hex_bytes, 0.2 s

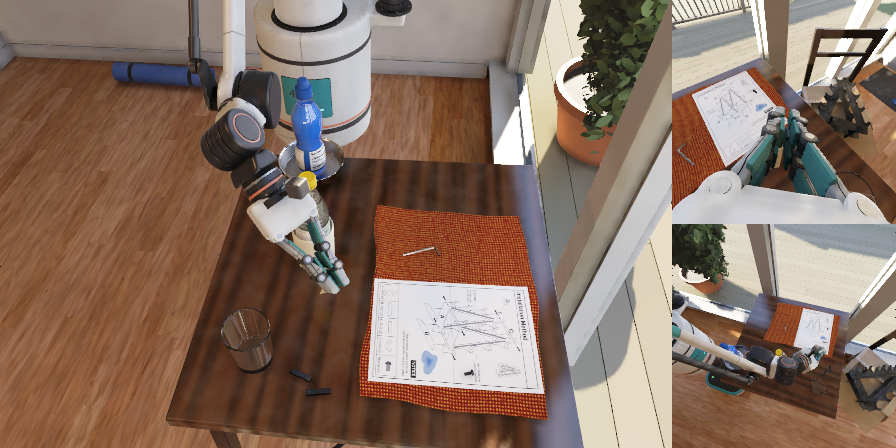R -40 666 484, 54 64 -54, -78 15 -61, 7. Camera 853, -4 75 66, 100 5 0

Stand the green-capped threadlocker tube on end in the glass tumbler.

846A056947909CD7AAFF1
